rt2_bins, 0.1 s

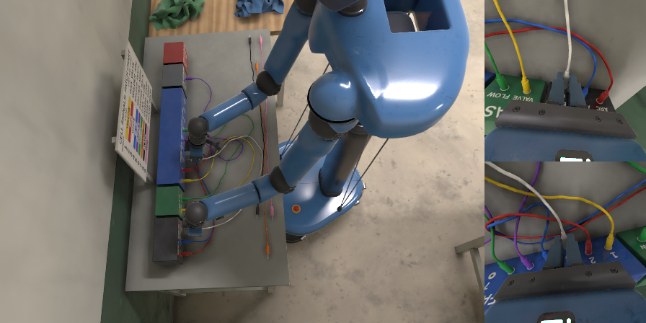R 534 77 902, 21 11 -97, 1 99 12, 11. L 536 370 900, 20 0 -98, 0 100 0, 12. Base. Camera 276 700 2343, 4 -38 -92, -100 4 -6

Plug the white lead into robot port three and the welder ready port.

0 130 128 128 128 128 129 255 130 128 128 128 128 128 255 128 128 128
